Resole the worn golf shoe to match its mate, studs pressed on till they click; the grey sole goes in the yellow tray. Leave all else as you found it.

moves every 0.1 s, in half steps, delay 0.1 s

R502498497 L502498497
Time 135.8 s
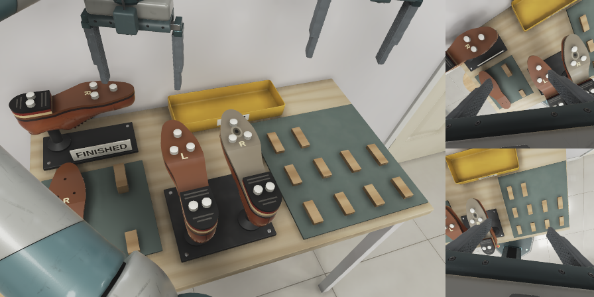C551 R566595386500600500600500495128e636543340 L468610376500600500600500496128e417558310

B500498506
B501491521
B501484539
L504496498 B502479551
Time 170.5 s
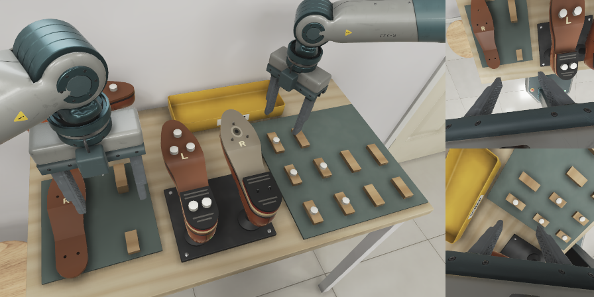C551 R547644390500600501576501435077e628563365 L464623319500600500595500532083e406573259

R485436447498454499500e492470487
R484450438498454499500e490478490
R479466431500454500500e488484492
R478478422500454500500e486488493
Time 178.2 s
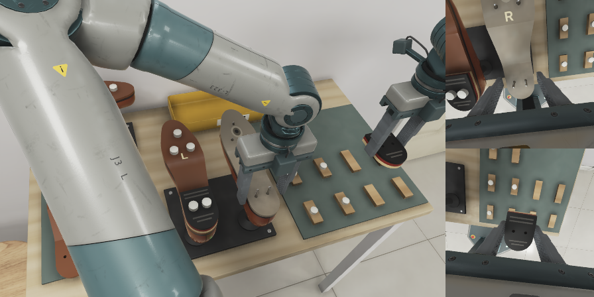C551 R597635363500600500595500532062e681567351 L531648339500600500595500532077e456544321

L499498497501500498460
L499498497501500498460
L499498497500500500460
L498498499500500500490
L500496500500500500490
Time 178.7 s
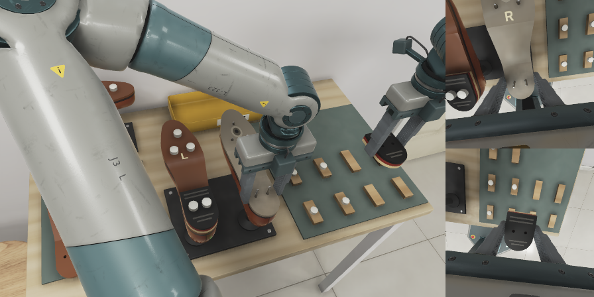C551 R597635363500600500595500532062e681567351 L530648339500600500595500532063e456544321

L501480498500500500490
L499460497
L499446497
L499442497
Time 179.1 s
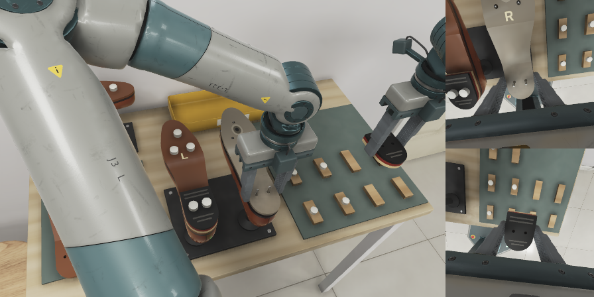C551 R597635363500600500595500532062e681567351 L530644339500600499595500532063e455543319

L501442498e497476476
L500448500
L498464499
L499482497
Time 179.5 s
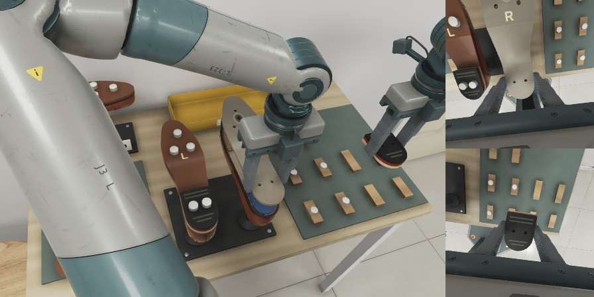C551 R597635363500600500595500532062e681567351 L531635339500600499595500532063e454539315

hold
hold
L500498517503492499500
L501498537504480498500
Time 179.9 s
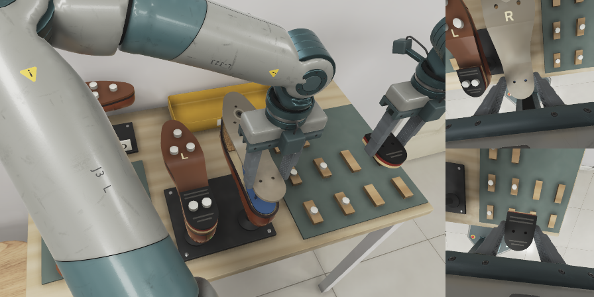C551 R597635363500600500595500532062e681567351 L531634339500600499595500532063e454539315

L503498560504468498500
L506498574503462495500e517504518
L507498582503458495500e523504520
L507498587505456496500e524504521
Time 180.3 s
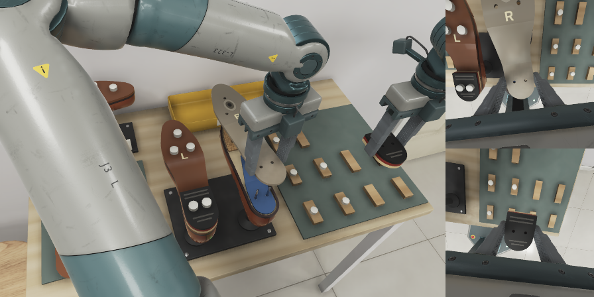C551 R597635363500600500595500532062e681567351 L531634352502600501585498552063e456540318

L507498587505454496500e526506522
L505496585505454496500e526506525
L505498585505454496500e528506526
L504498587505456496500e530508527
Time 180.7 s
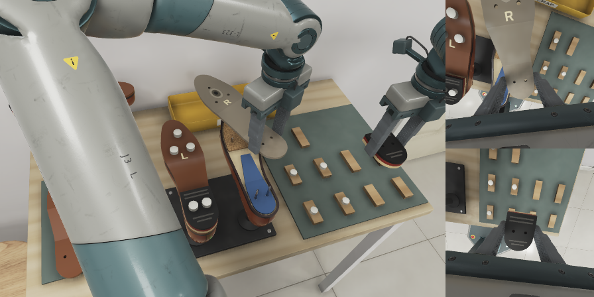C551 R597635363500600500595500532062e681567351 L533634365504600503570495571063e460541321

L506498588505456496500e533510527
L506496588506456494500e534510528
L507496587506456494500e536510529
L505498585506454494500e538512530
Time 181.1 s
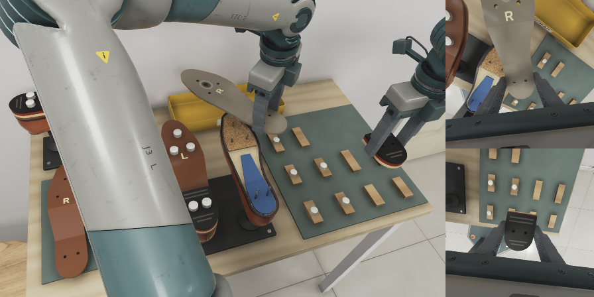C551 R597635363500600500595500532062e681567351 L533634381506600506549492587063e465542325

L505498585505454496500e542514531
L504498587505454496500e545518533
L504496587505456496500e547520534
L504498587503456495500e547522534
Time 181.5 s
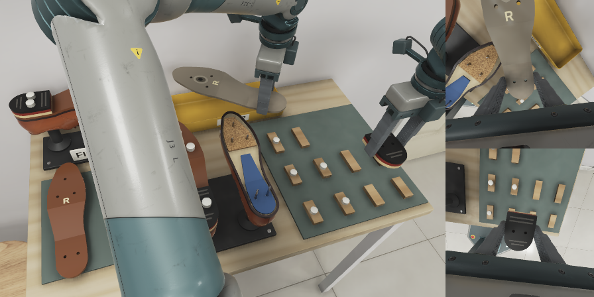C551 R597635363500600500595500532062e681567351 L535634398506599510519489597063e473545331

L503498584503456495500
L504498583505456496500
L503500574505456496500e541534535
L503506570505456496500e533542537
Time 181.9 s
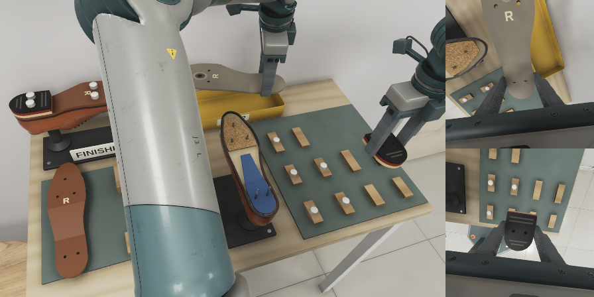C551 R597635363500600500595500532062e681567351 L535634412506599513496488599063e480547336

L502518572505460496500
L502534576504466498500
L503558582504480498500
L504580580503490499500
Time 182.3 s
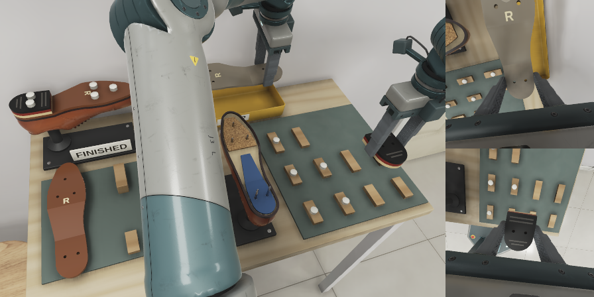C551 R597635363500600500595500531062e681567351 L536639427505599516472486595063e488558344

L503596574
L501600563
L501588549
L499566533
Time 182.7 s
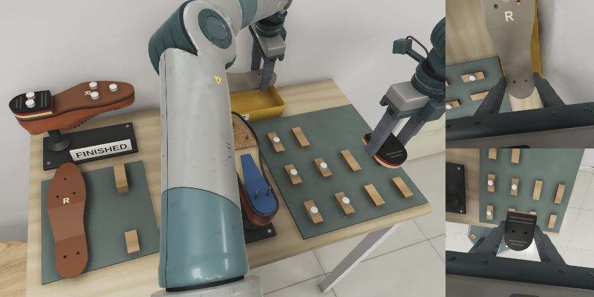C551 R597635363500600500595500532062e681567351 L537656439505599516470486594063e496575352

L500538517
hold
hold
hold
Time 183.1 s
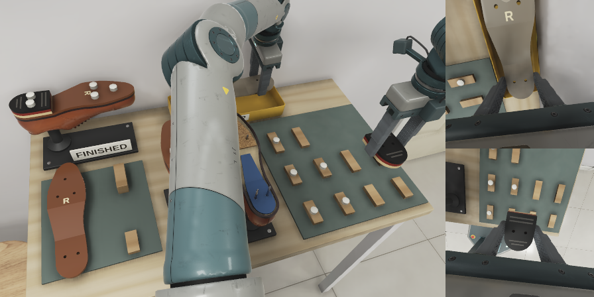C551 R597635363500600500595500532062e681567351 L537661441505598517470485594063e498579353

hold
hold
hold
L495496497
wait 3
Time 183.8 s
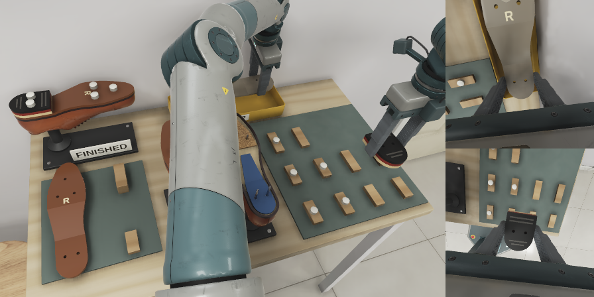C551 R597635363500600500595500532062e681567351 L537661441505598517470485594063e498579353

hold
L499520497
L501542498500498500500e507546512
L501562498
L500568500
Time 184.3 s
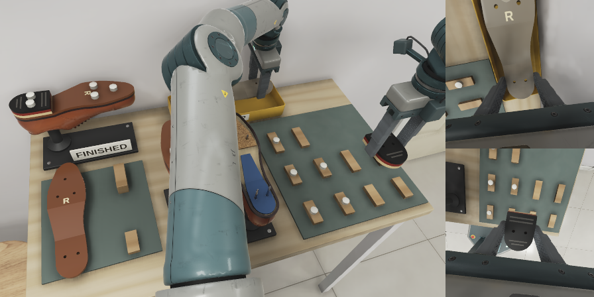C551 R597635363500600500595500532062e681567351 L537667442505599516470486594063e498584354

L498564499
L499558497
L498548496
L498538496
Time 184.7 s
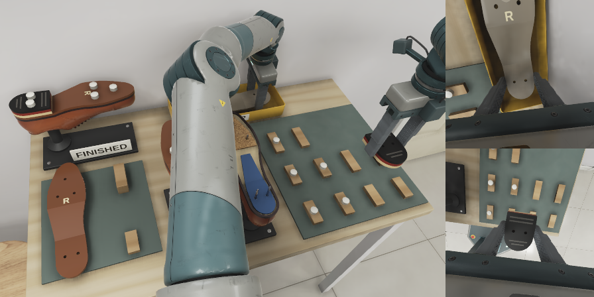C551 R597635363500600500595500532062e681567351 L537678442505599516470486594063e498591355

L498522496
hold
hold
hold
L499500497500500500514
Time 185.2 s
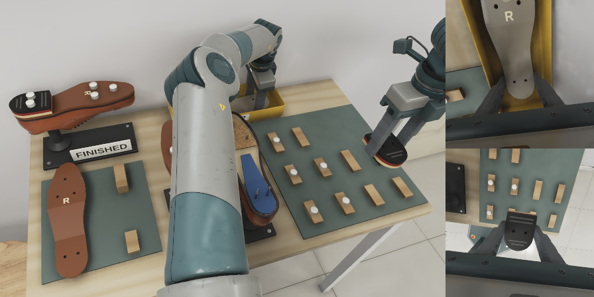C551 R597635363500600500595500532062e681567351 L537681442505598517470486594063e498592356

hold
hold
hold
L499482494
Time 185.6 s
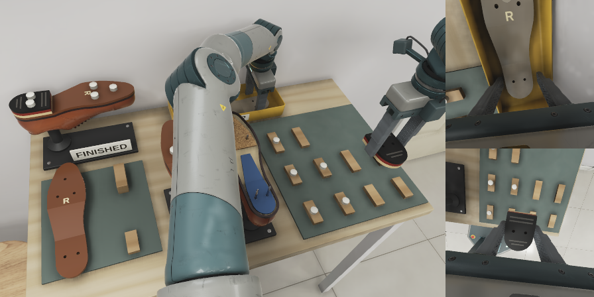C551 R597635363500600500595500532062e681567351 L537681442505599516470486594077e498593356

L497456491
L495420482
L495390475
L499372466
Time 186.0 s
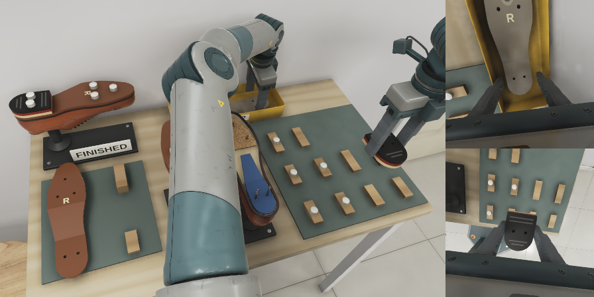C551 R597635363500600500595500532062e681567351 L537673440505598517470486594077e495584354

L506368458e486412478
L511368455e489412473
L514370451e493416471
L505378443497504501506e482422466
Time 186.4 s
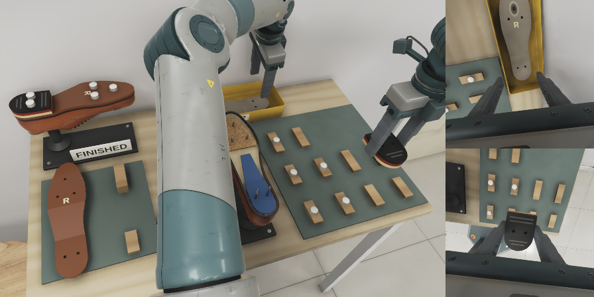C551 R597635363500600500595500532062e681567351 L538651434505598517470485594077e491568349

L484396431497510501500e459428460
L459424422497518501500
L437458414497524501500
R497496498 L421482410498530503500
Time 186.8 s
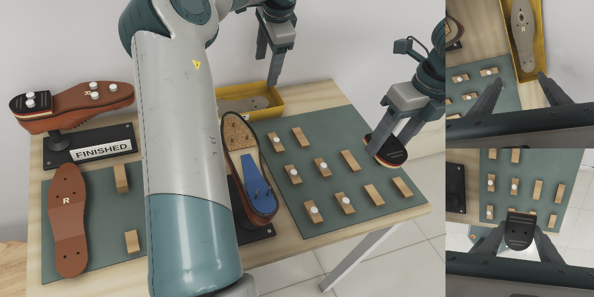C551 R597635363500600500595500532062e681567351 L535634422505599516476486596083e481555341

L412496405497534505500
L407500401497538505500
L404500399495538504500e388492437
L401500397495538504500e392498432
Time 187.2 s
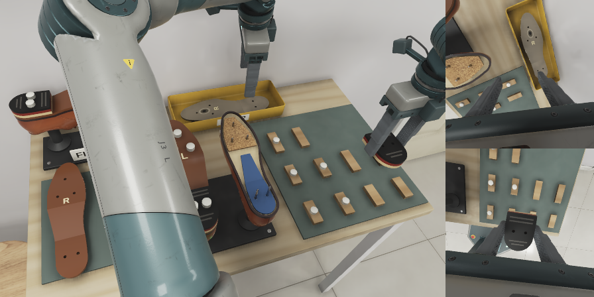C551 R597635363500600500595500532062e681567351 L520633406506599514497486599083e461552330

L401500397495538504500e394504428
L402502395495538504500e396512425
L402502398497538505500e400516420
L401502397497538505500e405520416
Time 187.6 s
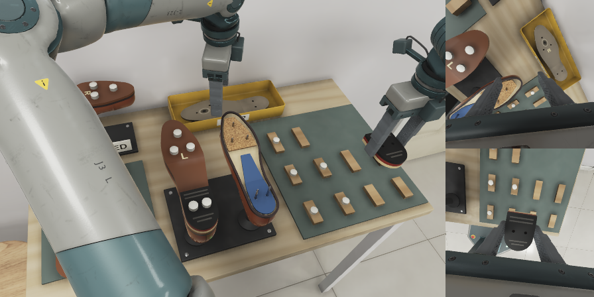C551 R597635363500600500595500532062e681567351 L504633389506599511519488597083e442552316

L402500398497538505500e408526414
L402500398495538504500e411530411
L402500398495538504500e416536407
L401500397495538504500e421540403
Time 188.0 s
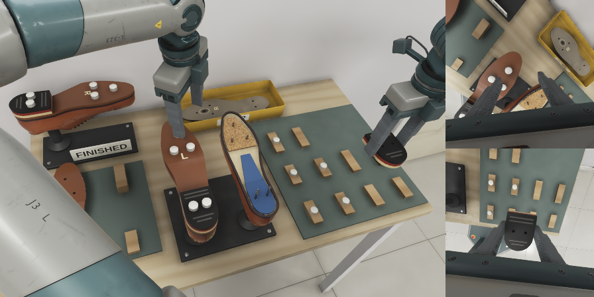C551 R597635363500600500595500532062e681567351 L487633371506599508541490591083e426556299

L401500397497538505500e426546399
L402502398497538505500e430552397
L406508400496542507500
L409520402496542507500
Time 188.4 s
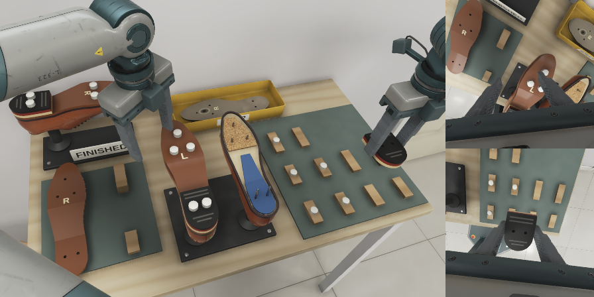C551 R597635363500600500595500532062e681567351 L470633354506600506561492579083e413565280

L410536405497538505500
L413554407497536505500
L415568411497536505500
L420576415497536505500
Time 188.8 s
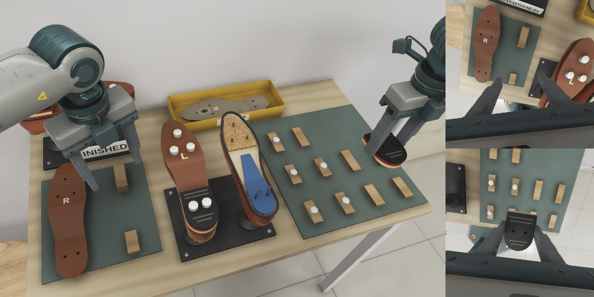C551 R597635363500600500595500532062e681567351 L456639340504600504576494565083e406577267

L421580417497536505500
L424578420496536507500
L429574423496538507500
L442572436497532505500
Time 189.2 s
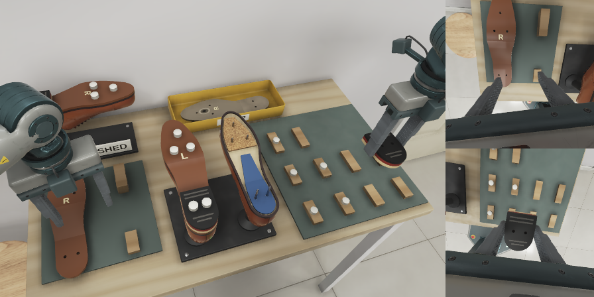C551 R596635363500600500595500532062e681567351 L440654324502600501590498544083e401600246

L461570454498520503500
L477566473
L492562487
L499548494
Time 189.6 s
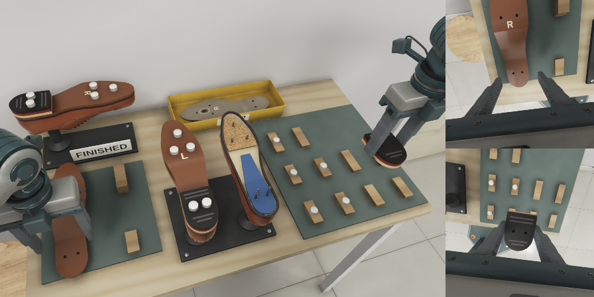C551 R596635363500600500595500532062e681567351 L434665317501600500594499533083e401607239

L501528498
hold
hold
hold
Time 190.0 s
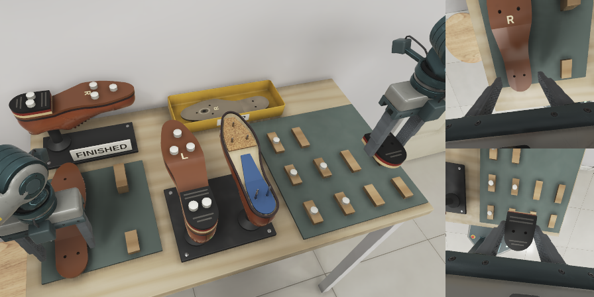C551 R596635363500600500595500532062e681567351 L433672316500600500594500533083e401608238

hold
hold
L504496498
L506496499
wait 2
L503498499
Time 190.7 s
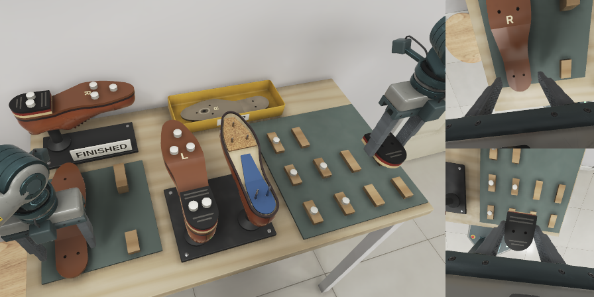C551 R596635363500600500595500532062e681567351 L434671316500600500594500533083e401608238

hold
hold
L501514498
L498530499502502501500
L497542498
